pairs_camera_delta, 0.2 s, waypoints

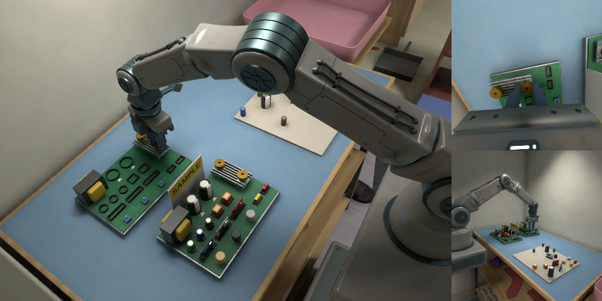R -175 -17 969, 6 65 76, 73 49 -48, 25. Base. Camera 774, -6 -65 -76

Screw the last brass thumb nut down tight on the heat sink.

position x=+1 y=+4 z=-1 rotation rx=+1.7 ry=+18.9 rz=+21.3 grip=-5 | base forward=+0 left=+0 turn_left=+0.0
